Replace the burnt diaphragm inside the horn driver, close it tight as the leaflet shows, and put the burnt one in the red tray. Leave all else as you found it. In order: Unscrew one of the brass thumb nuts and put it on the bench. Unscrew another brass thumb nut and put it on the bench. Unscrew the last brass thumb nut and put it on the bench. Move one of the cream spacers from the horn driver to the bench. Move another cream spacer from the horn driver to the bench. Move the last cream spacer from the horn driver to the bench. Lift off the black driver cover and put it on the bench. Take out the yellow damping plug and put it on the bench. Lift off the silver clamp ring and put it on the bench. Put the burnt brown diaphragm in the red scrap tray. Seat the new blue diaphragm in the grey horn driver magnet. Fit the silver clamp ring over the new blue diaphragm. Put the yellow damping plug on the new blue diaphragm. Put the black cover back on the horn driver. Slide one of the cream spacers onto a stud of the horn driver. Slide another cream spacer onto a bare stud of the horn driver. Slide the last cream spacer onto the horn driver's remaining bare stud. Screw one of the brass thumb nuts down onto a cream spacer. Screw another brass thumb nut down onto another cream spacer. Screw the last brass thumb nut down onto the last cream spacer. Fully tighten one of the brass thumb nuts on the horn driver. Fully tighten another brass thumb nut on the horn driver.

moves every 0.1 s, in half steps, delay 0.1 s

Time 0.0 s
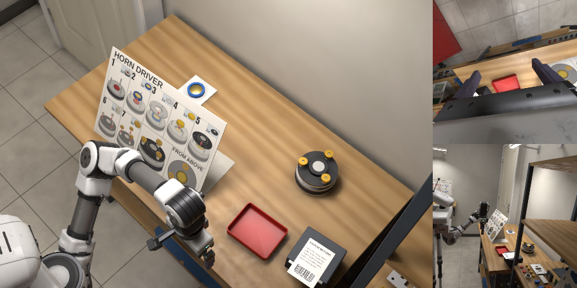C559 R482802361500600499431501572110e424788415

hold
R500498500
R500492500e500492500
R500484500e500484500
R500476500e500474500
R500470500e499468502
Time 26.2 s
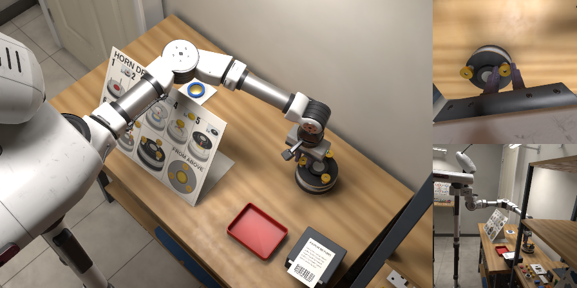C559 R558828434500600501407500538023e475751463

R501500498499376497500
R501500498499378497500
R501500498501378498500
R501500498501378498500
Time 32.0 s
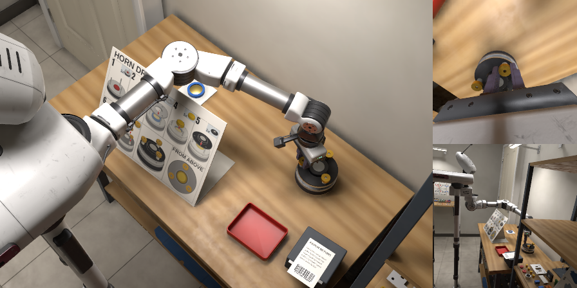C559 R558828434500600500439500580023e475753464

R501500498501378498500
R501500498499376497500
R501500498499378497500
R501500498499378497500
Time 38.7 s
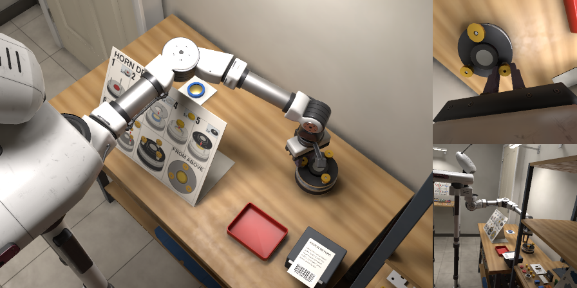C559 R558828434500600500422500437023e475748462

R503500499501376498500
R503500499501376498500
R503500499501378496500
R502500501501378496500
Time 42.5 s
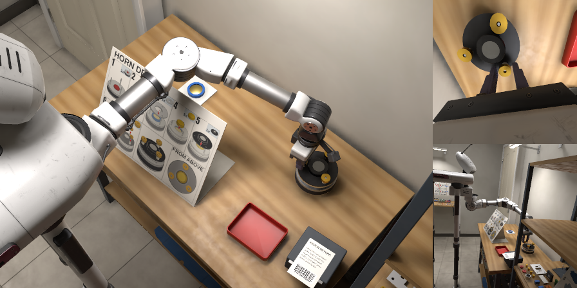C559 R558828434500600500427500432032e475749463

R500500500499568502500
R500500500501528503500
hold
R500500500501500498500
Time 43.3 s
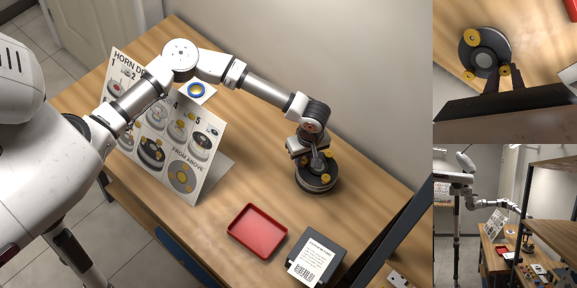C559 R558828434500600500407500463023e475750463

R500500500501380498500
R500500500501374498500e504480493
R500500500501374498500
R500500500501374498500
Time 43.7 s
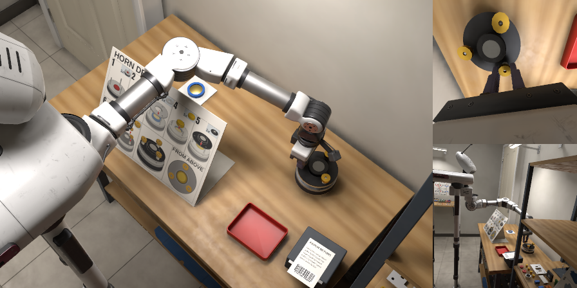C559 R558828434500600500454500411023e475748462

R500500500501374498500
R500500500501374498500
R500500500501374498500
R500500500501374498500
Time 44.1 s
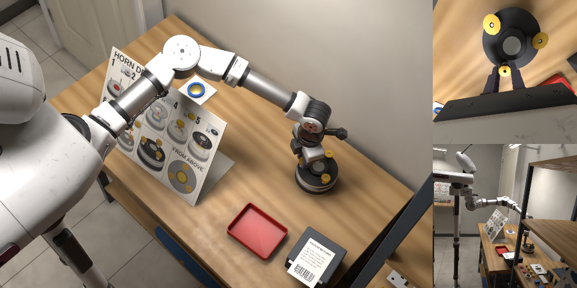C559 R558828434500600500549500413023e476743461

R500500500501374498500
R500500500501382498500
R500498500500424500500
R500496500500468500500
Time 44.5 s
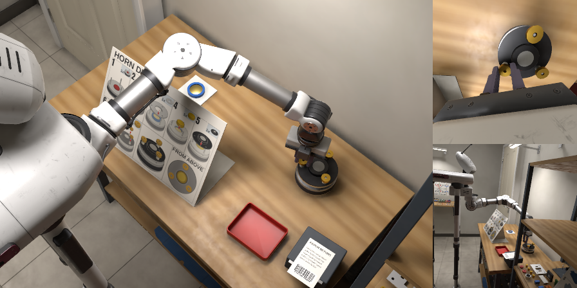C559 R558828434500600500598500478023e476740459

hold
hold
R500498500
hold
hold
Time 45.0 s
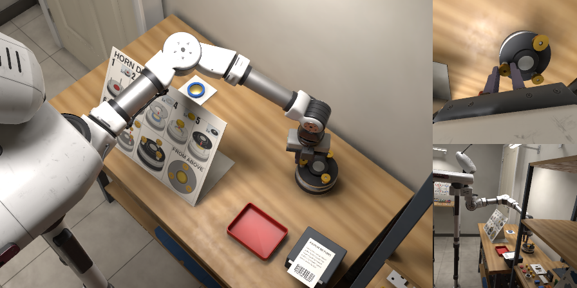C559 R558827434500600500599500484023e476740459

R500488500
R498476499500502500500
R490468492500508500500
R475472481500516500500
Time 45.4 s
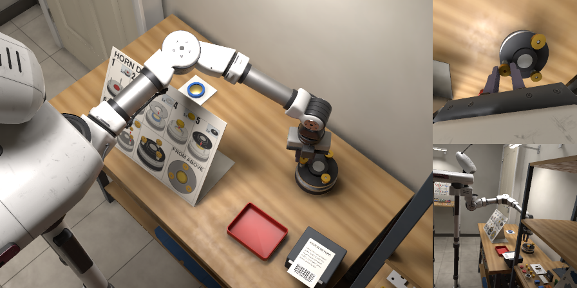C559 R557823433500600500598500482023e475737460

R453490464500528500500
R436510452500540500500
R425532446499552502500
R426546449499558502500
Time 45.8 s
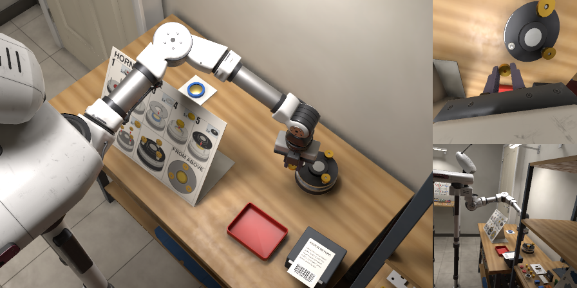C559 R548823426500600500592500461023e471734462

R431562452499560502500
R442572458499556502500
R454580466499548502500
R470578476500538500500
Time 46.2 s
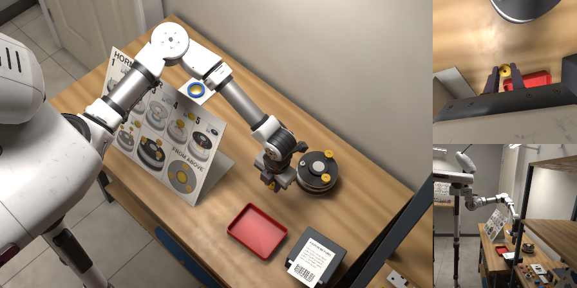C559 R535836417500600500570500428023e469737465

R483564488498524499500
R493544496
R497522501500504500500
hold
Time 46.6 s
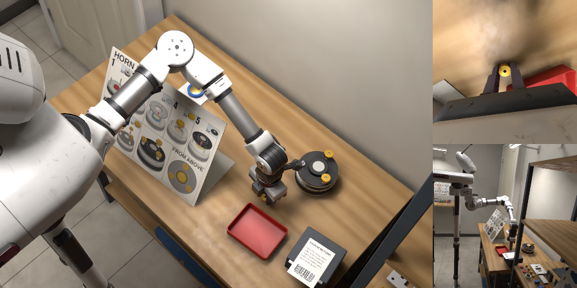C559 R532848415500600500558500419023e471745465

hold
R500500500
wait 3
R500500500500500500512
hold
hold
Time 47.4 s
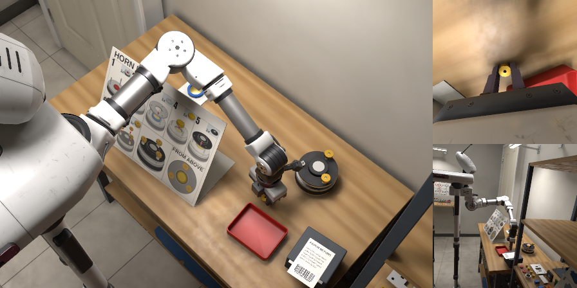C559 R532848415500600500558500418023e471745465

hold
hold
R500488500500504500500
R501472498500512500500
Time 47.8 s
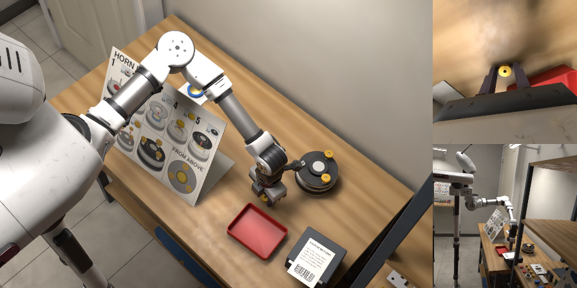C559 R532847415500600500557500418035e471744465

R504452499499544502500
R510440501499580502500
R524434504500606500500
R536438505500614500500
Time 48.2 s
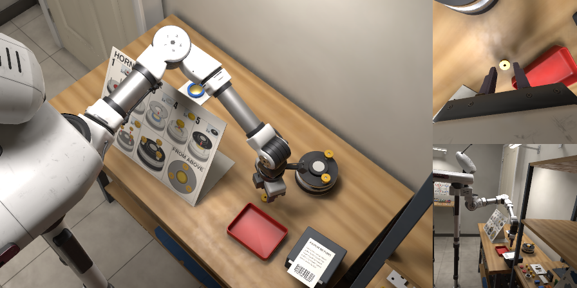C559 R534836415500600500513500401035e469740466

R549444505501620503500
R556452508501622503500
R563462508499624502500
R568470510500626500500
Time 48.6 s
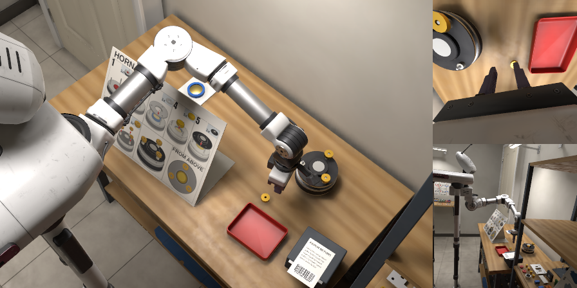C559 R545826416500600500435500424035e472741463

R571476508500628500500
R572482511500628500500
R574490512502626501500
R575496510502624501500
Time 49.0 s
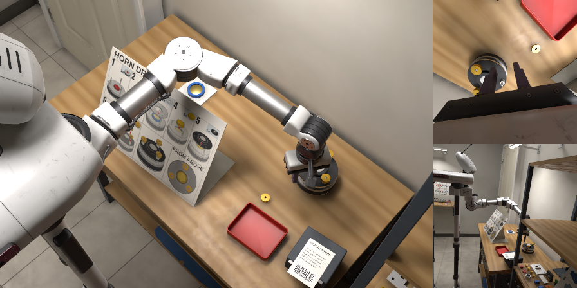C559 R559822419500600500400500503035e480747458

R569504508502622501500
R560510509500620500500
R544514506500616500500
R528516505500608500500
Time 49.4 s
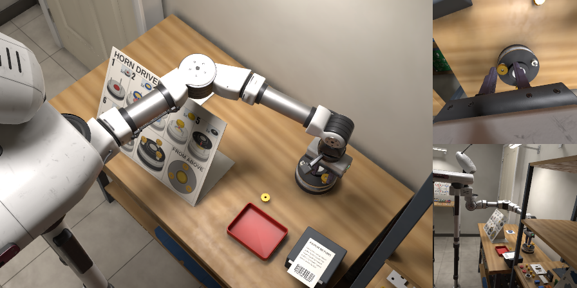C559 R571824420500600499435500576035e487753450

R512512502502574501500
R504504501502534501500
hold
hold
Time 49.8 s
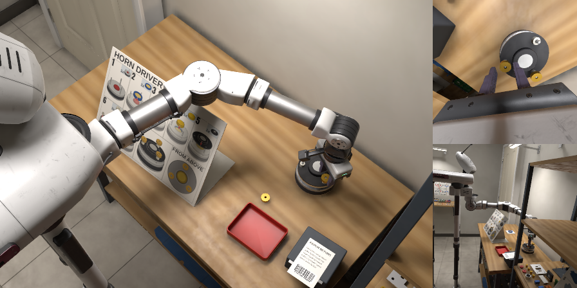C559 R573825420500600500464500593035e488754449

hold
R499510502
R499518502
R499522502
R500516500499500497476
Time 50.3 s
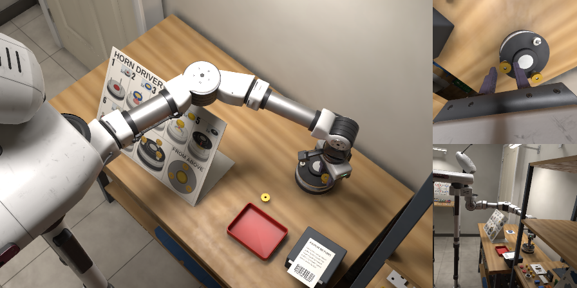C559 R573827421500600500463500593035e488756449

R500510500
R500504500500500500500
hold
hold
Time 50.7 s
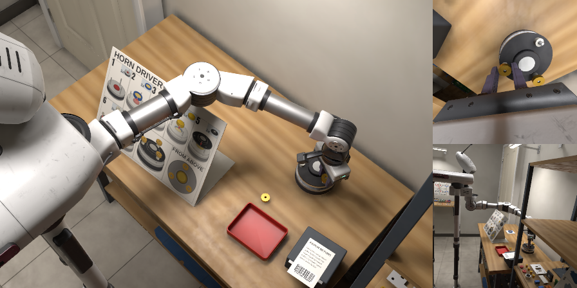C559 R573829421500600500463500593023e488756449

R500500500
R500500500500498500500
R500500500500482500500
R500500500500464500500
R500500500501442498500
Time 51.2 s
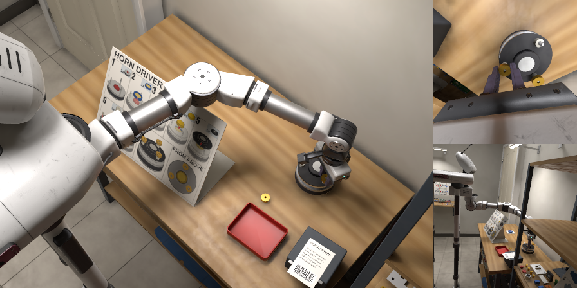C559 R573829421500600500457500590023e488756449

R500500500501426498500
R500500500501408498500
R500500500499396497507
R501500498499386497500
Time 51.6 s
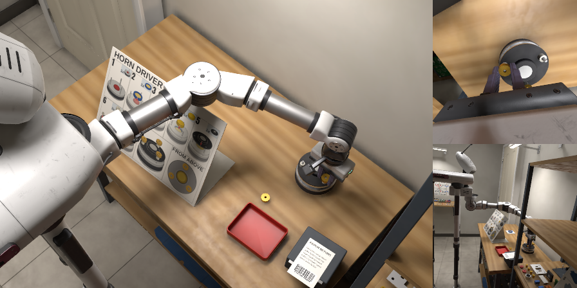C559 R573829421500600500416500555023e488755449

R501500498501380498500
R501500498501376498500
R502500501499376497500
R502500501499376496500
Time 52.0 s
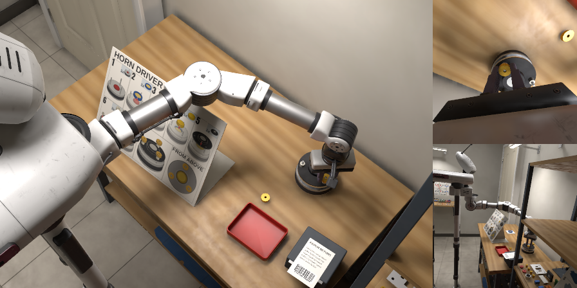C559 R572829421499600501403500474023e489754448

R502500501501376496500e504484495
R502500501501376498500
R502500501501376498500
R502500501501376496500
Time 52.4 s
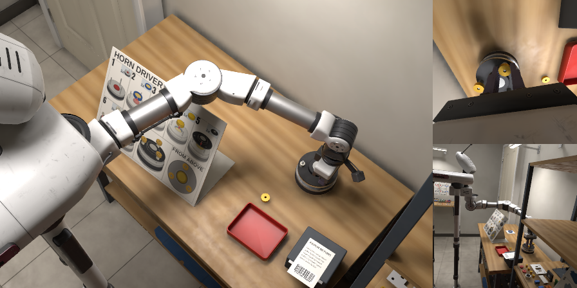C559 R572829421499600500457500410023e489752447

R502500501501376496500
R502500501501376496500
R502500501501376498500
R502500501501376498500
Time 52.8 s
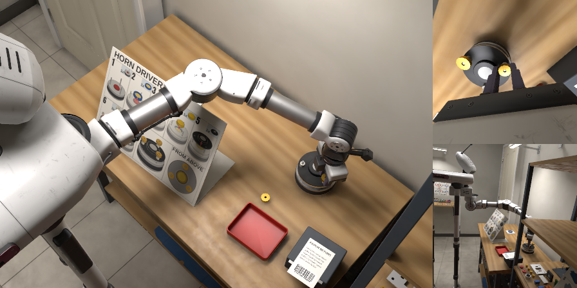C559 R572829421499600500530500405023e489750447

R502498501501376498500
R502498501501376498500
R501498503501376498500
R501498503501376496500
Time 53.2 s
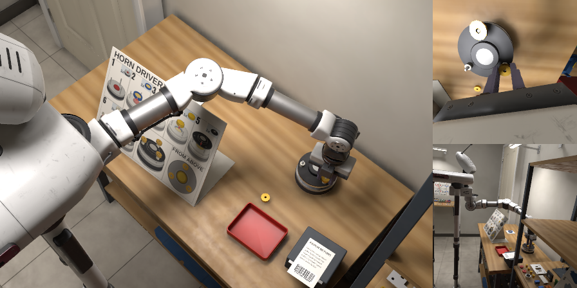C559 R572829420499600500592501461023e489748446

R501498503501384496500
R501498503501424498500
R501500503500468500500
hold
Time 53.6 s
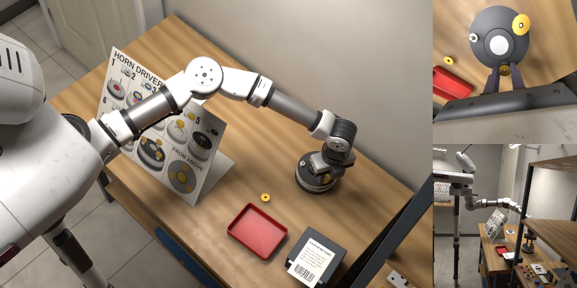C559 R573829420500600499594500534023e489745445

hold
R501500503500500500510
hold
hold
hold
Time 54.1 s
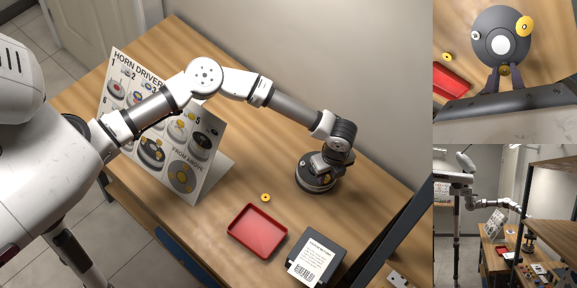C559 R573829421500600499593500537033e489745445

R500500500500510500500
R500500500500548500500
R500500500502592501500
R500500500502616501500
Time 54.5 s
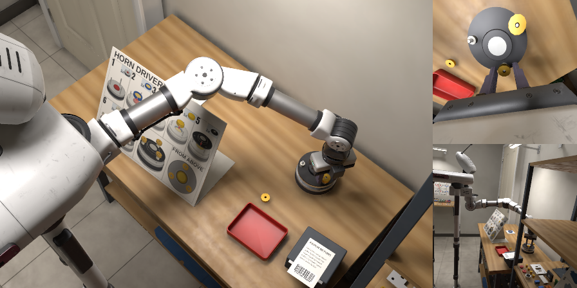C559 R573829421500600500599500517033e489746445

R498500499499622502500
R498502499499622502500
R500500500499624502500
R501500498500624500500
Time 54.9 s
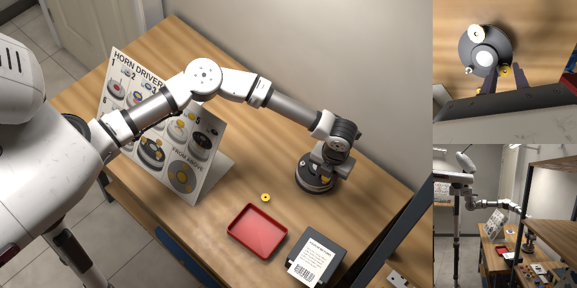C559 R573829421500600500571500429033e489749447

R500500500500622500500
R500500500501622503500
R500500500501622503500
R500502500499622502500
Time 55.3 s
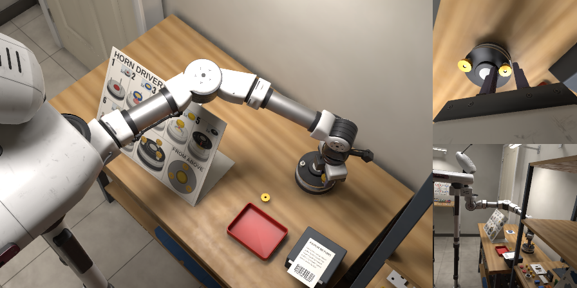C559 R573829421500600500503500400033e489751447

R500502500499622502500
R500500500500624500500
R500498500500624500500
R500500500499622502500
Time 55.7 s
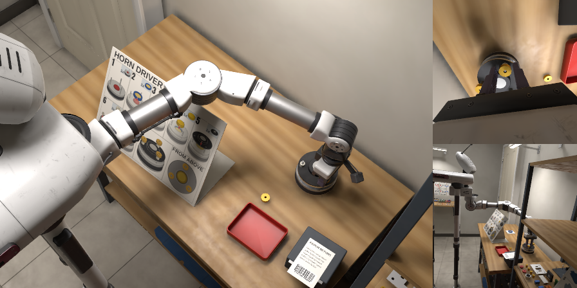C559 R573829421500600500426500432033e489753448

R500500500501622503500
R501502498501622503500
R500500500499622502500
R500500500499622502500
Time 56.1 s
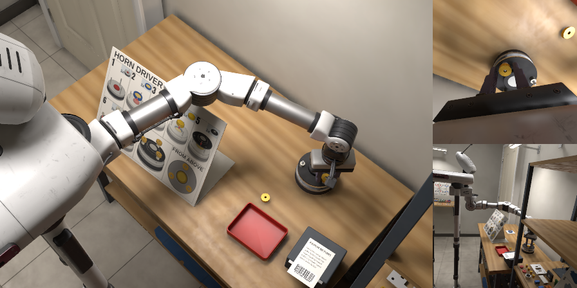C559 R573829421500600500402500521033e488755449

R500500500500624500500
R501500498500624500500
R500500500499616502487
R499500502501574503500
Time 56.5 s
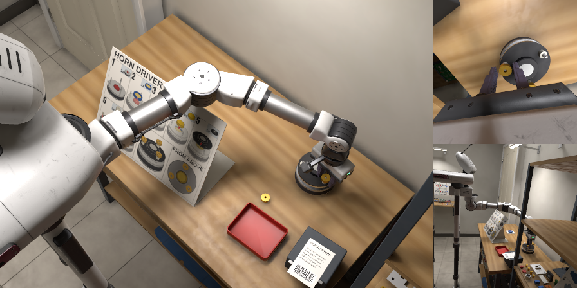C559 R573829421500600500451501587033e488757449

R500500500502530501500
hold
hold
hold
R500500500500492500500
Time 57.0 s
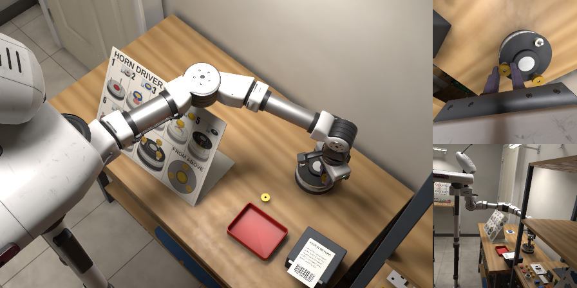C559 R573829421500600500463500593023e488757449

R500500500498452499500
R500500500499408497500
R500500500501384498500e501488498
R500500500501380498500
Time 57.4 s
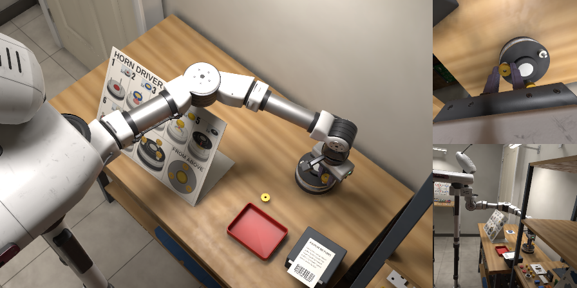C559 R573829421500600500422500562023e488756449

R501500498499378497500
R501500498499376497500
R501500498499376497500
R501500498501378498500
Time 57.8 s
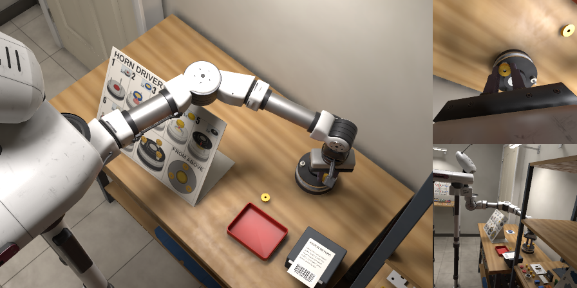C559 R573829421500600500400500492023e488755449

R503500499501378498500
R503500499499378497500
R503500499499376496500e501486498
R502500501501376496500
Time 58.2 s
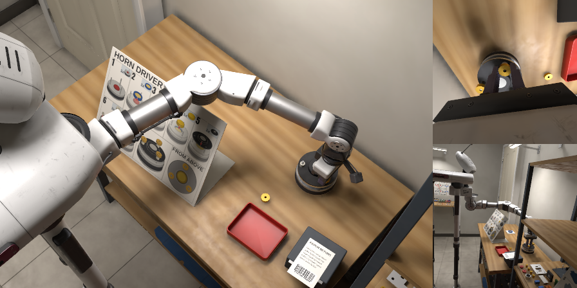C559 R572829421499600500449500414023e489752448

R502500501501378498500
R502500501501378498500
R502500501501376498500
R504500501501376496500
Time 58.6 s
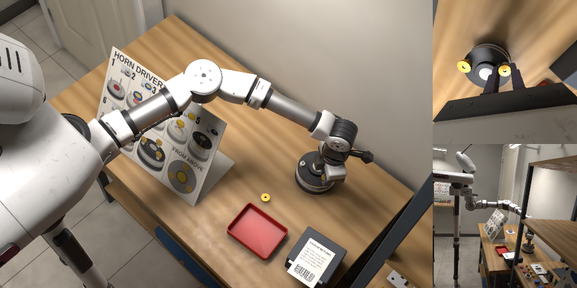C559 R572829420499600500532500405023e489750447

R504500501501378496500
R504500501501378498500
R502498501501378498500
R501498503501376498500
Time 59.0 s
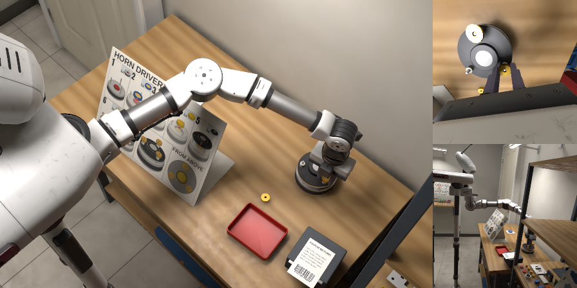C559 R572829420499600500592501462023e489748446

R501498503501376498500
R501498503501384498500e503478490
R501498503501426498500
R501498503501470498500
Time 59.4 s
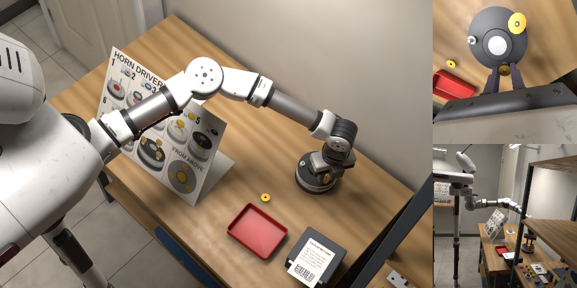C559 R573829420499600499594501534023e490745445

hold
hold
R501498503501500498510
hold
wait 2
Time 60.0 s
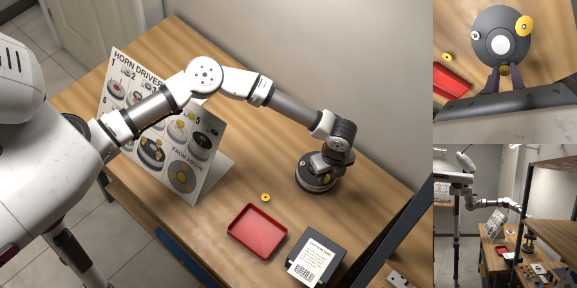C559 R573829420500600499593500537026e489744445

hold
hold
R500502500500508500500
R500502500501548503500
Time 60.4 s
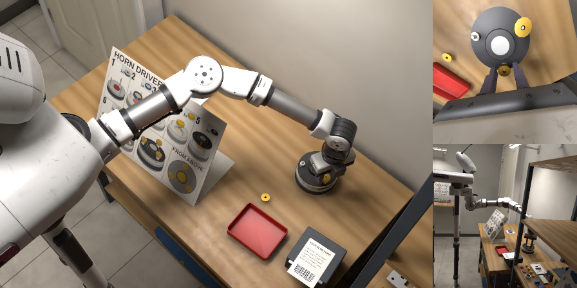C559 R573829421500600500594500535033e489744445

R498502499501592503500
R498500499499616502500
R500500500500622500500
R500500500500622500500
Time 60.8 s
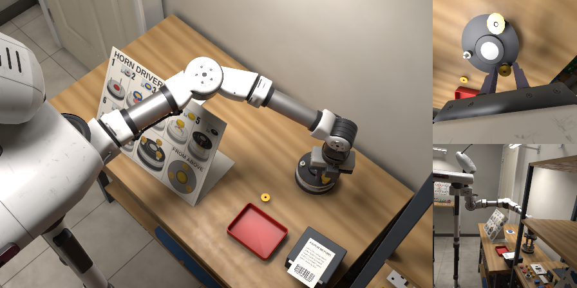C559 R573829421500600500594500465033e489747446

R501500498501622503500
R500500500501622503500
R501500498499624502500
R499500502500622500500
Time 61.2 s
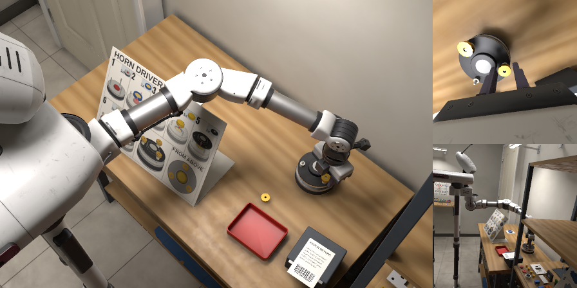C559 R573829421499600500535500406033e489750447

R500500500500622500500
R500500500499622502500
R500502500499624502500
R500500500499624502500
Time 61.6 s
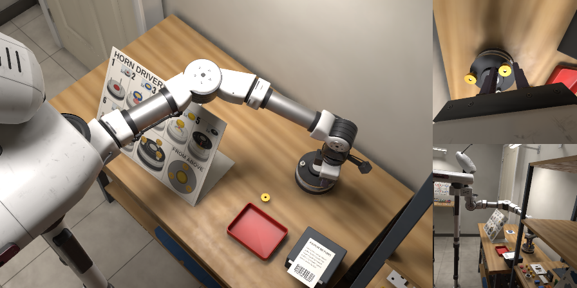C559 R573829421500600500452500412033e489752448

R500500500502622501500
R501500498502622501500
R500500500499622502500
R500500500499622502500
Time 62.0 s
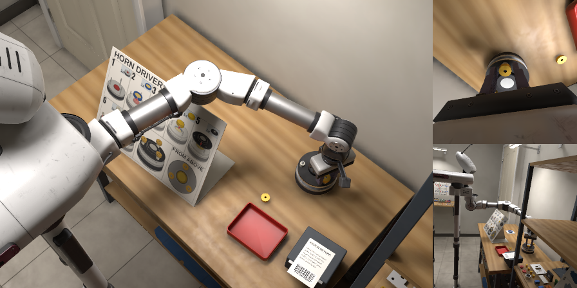C559 R573829421501600501405501469033e488753448

R500500500499622502500
R500500500501624503500
R500500500501624503500
R501502498500622500500
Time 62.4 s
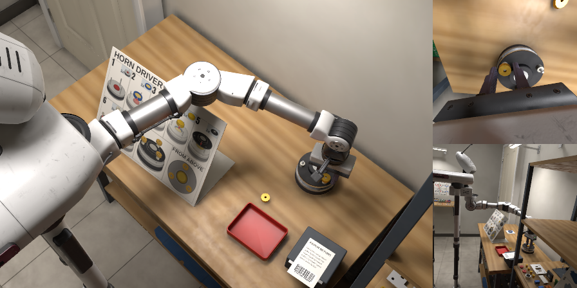C559 R573829421500600500420500560033e488756449

R500502500500614500487
R500500500500576500500
hold
hold
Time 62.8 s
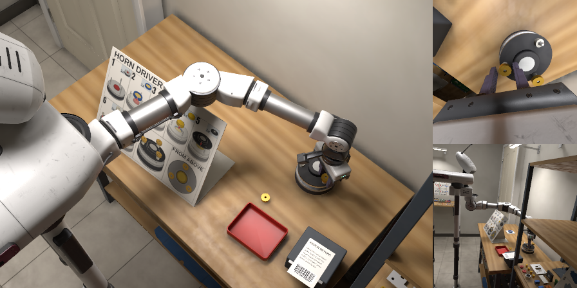C559 R573829421501600500463501593033e488757449

hold
hold
R500500500500492500500
R500500500500452500500
